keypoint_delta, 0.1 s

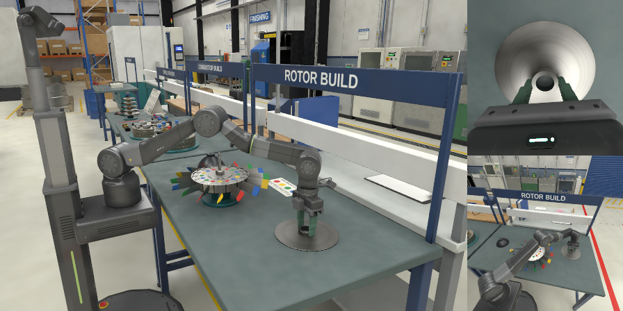R 225 571 1013, 0 100 0, 40 0 -92, 53. Base. Camera 593, -1 29 96, 100 3 0

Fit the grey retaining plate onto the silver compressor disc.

R498469502505499491497499510 B500500500
